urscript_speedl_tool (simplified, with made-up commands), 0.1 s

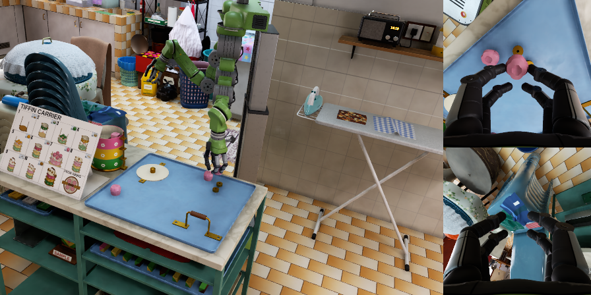R -357 769 2324, -52 85 8, 40 33 -86, 35, tips 18 -26 147, 18 25 146, -18 25 146, -18 -26 146. L 66 840 1433, 3 100 1, 53 -1 -85, 33, tips 18 23 146, 18 -25 147, -18 -16 145, -18 16 144. Base. Camera 1761, 5 46 89, 99 -11 0

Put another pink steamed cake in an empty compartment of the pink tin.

right: speedl(in_tool([-0.002, -0.001, 0.004, 0.00, 0.00, 0.00]), a=5)
right: rq_move(183)
right: set_thumb([0.000, 0.000, 0.000])
right: set_index([0.000, 0.000, 0.000])
right: set_middle([0.000, 0.000, 0.000])
right: set_ring([0.000, 0.000, 0.000])
left: speedl(in_tool([-0.220, -0.138, -0.098, -0.05, 0.01, 1.64]), a=5)
left: rq_move(219)
left: set_thumb([0.000, 0.000, 0.000])
left: set_index([0.000, 0.000, 0.000])
left: set_middle([0.000, 0.000, 0.000])
left: set_ring([0.000, 0.000, 0.000])
set_base([0.000, 0.000, 0.00])
